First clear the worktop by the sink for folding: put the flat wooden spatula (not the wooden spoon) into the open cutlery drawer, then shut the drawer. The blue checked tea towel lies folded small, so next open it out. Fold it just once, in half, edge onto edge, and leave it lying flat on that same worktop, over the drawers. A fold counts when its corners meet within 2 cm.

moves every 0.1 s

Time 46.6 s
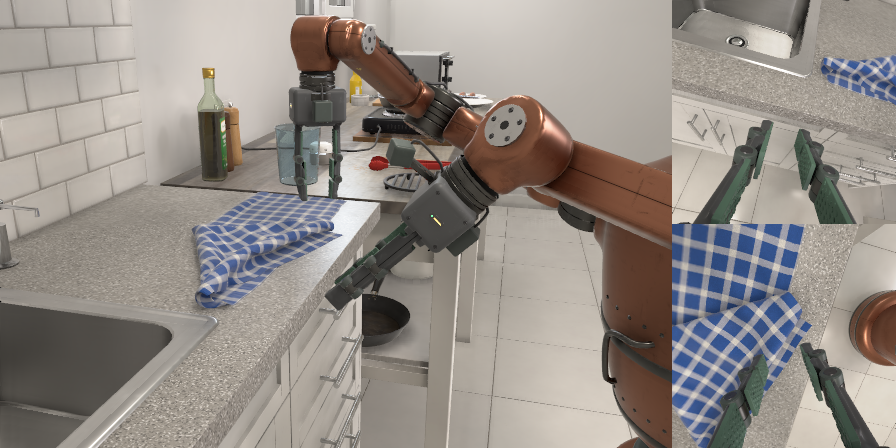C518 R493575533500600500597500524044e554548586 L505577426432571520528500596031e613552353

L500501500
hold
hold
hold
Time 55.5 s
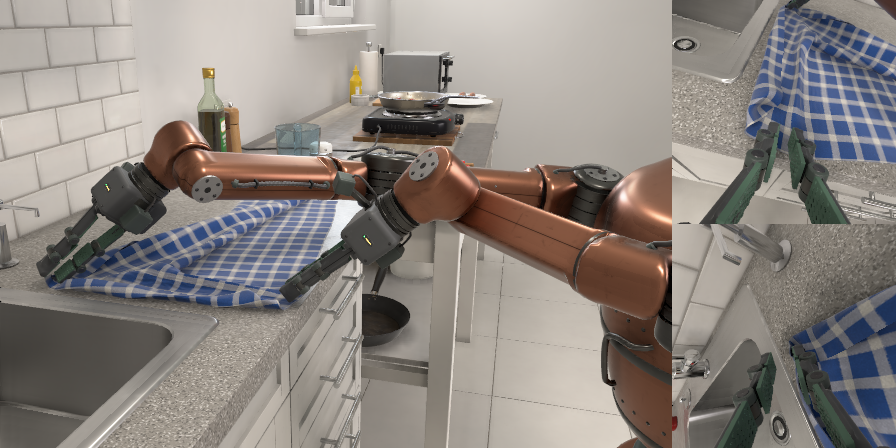C518 R393592478425565485540562567029e524568518 L486594463426565520527500596015e590563381

R484498488498500509500 L486498471e506500488
R482500487498500510500 L486499471e505501489
R482503487498500509500 L486499471500500500511e505502489
R487508485499499506500e505499467 L488497475e506500491
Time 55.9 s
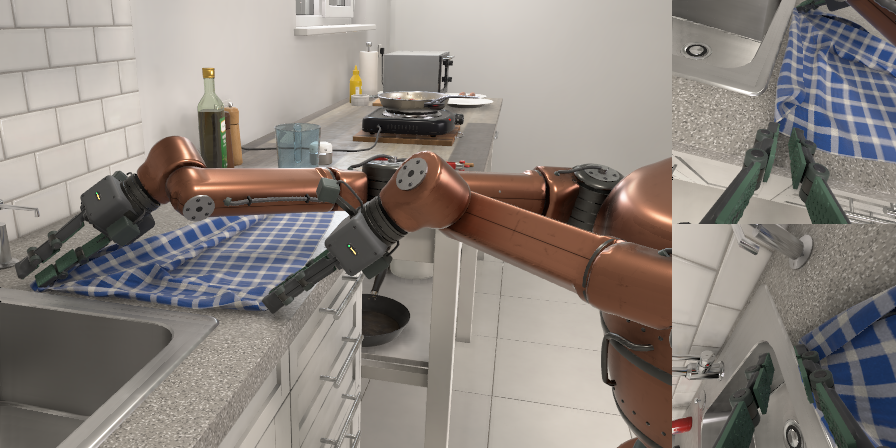C518 R387592473419556484533567566029e525571511 L481594453427565521527500596018e592563377

R490506488499499505500e507493468 L491496478
R492494494499500505511e505487482 L493494480500500501508
R496483498e501480511 L497491485
R503477500499500502500e498475532 L501488488500500500500
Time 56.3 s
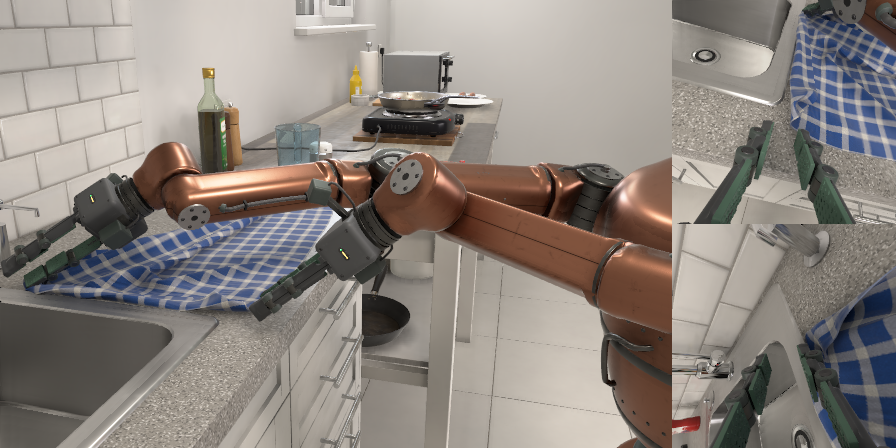C518 R384590471416552483530569566040e526567505 L478592446426564521527500596030e594563374

R509472506e498473539 L504483492
R513471508 L507480494
R518475517500502496500 L513482498500500499500
R525479528500503492500 L520481505
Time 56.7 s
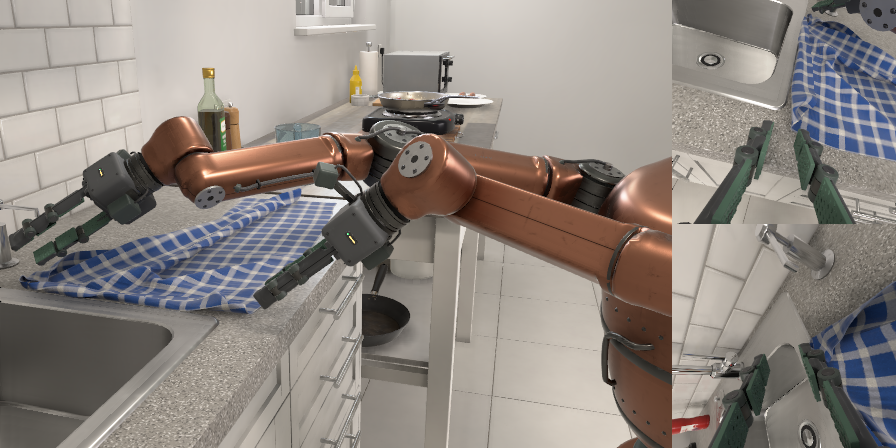C518 R389581475417553485532569565040e526557518 L481586445427565521528500596030e596559372

R533481542500505488500 L532481519500500498500
R539484551500506486503e511471554 L542483533499500497500
R540489553500506485500e513473549 L548488540499500497500e502482505
R539493554501506484500e515477544 L548491541499500496500e501482507
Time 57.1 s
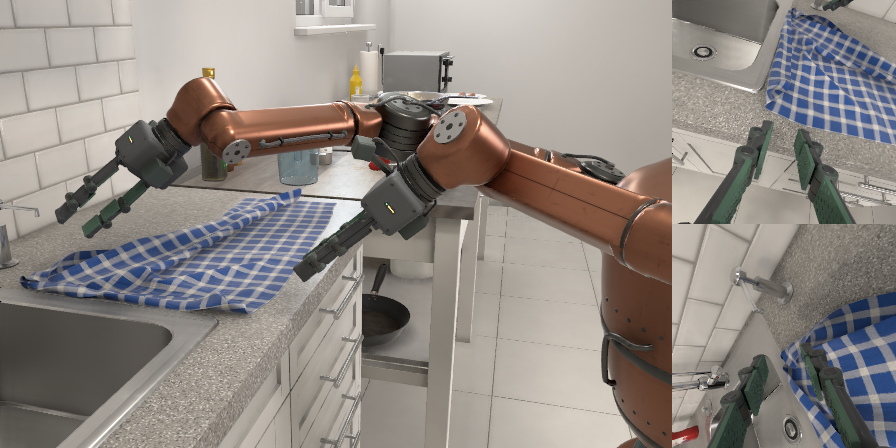C518 R401576492425565490547563562043e530547536 L495580455428567521527500596030e597554372

R539492554501506484500e515481539 L549491542e499480511
R540490554501506484500e515484534 L550490543499501496500e498480515
R540490553500507484500e515486531 L550491543499501496500e497479518
R540491553500507484500e514488528 L547490542499501496500e497480519
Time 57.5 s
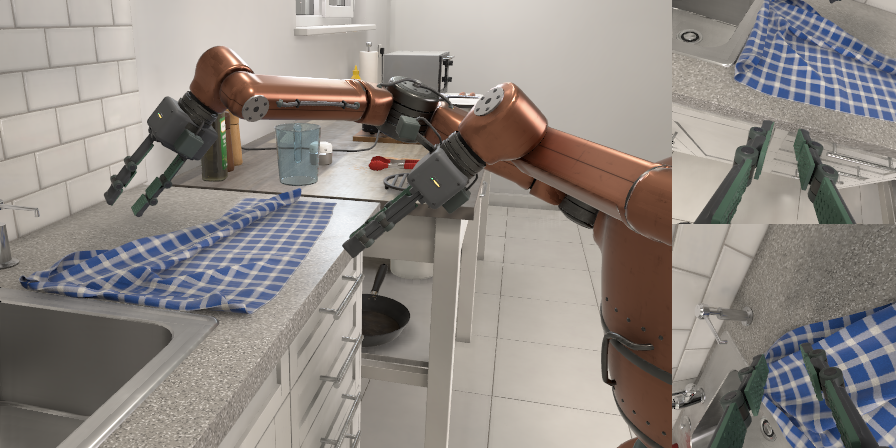C518 R415573510437578496562553558043e535541550 L513577470431570520528500596030e597547376

R540492553501507484500e514491525 L535494530
R540492553501506485500e513490524 L518496515
R541495552500506485500 L506499504500500499500
R542497551499507485500
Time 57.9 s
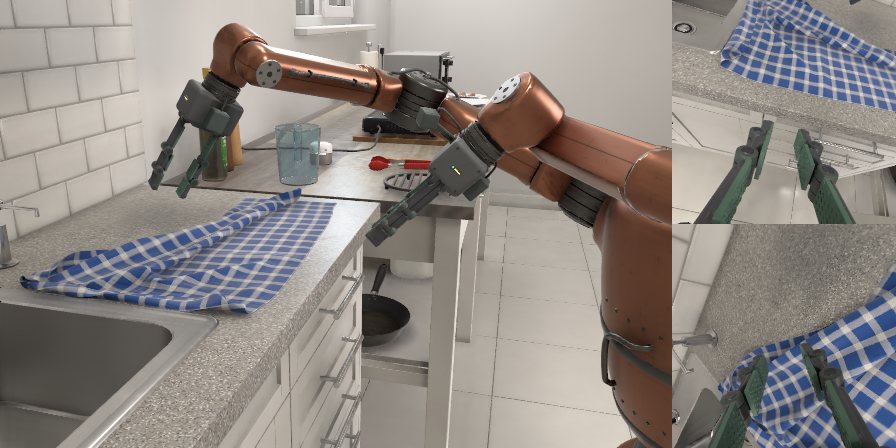C518 R427571526449586500572543554043e540538560 L519576476432571520528500596030e596544380

R544501551499507486500
R545504550499507487500
R546505549498508487500
R546505549498508487500e520503531
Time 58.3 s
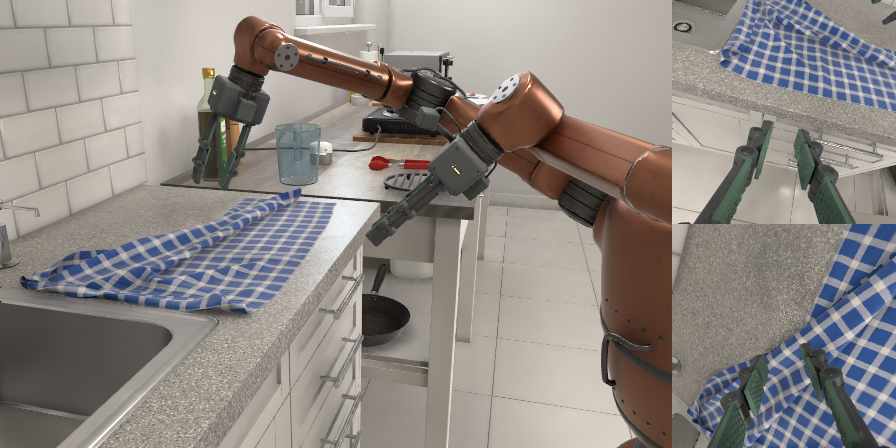C518 R444572546464593502584531545043e547539572 L519576476432571520528500596030e596544380

R546505549498508487500e520503529
R546506549498507487500e518504527
R545505549498507487500e520506526
R545506549498507486500
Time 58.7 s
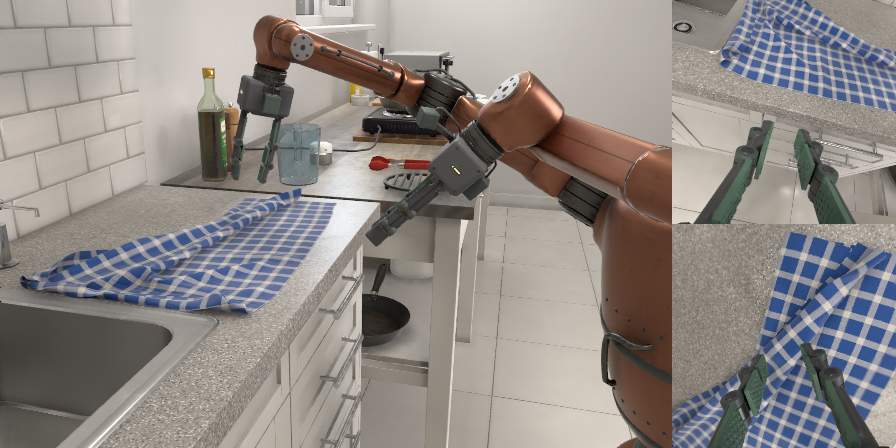C518 R460574562478598502591520537043e554541582 L519576476432571520528500596030e596544380

R545505549498508487500
R546505548498508487500
R546505549498507487500
R544505547498507487500
